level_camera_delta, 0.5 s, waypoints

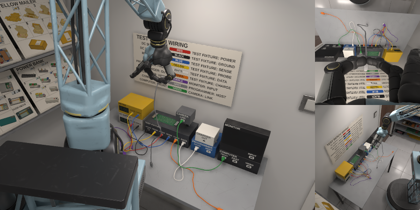R 14 462 969, 4 98 18, -86 -6 50, 0, tips 0 -13 158, 30 119 162, 0 6 160, -30 125 156. Base. Camera 975, 1 52 86, 100 -2 0

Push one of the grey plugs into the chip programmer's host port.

R601647419500500500500t500511493i500505496m500482487r500500500
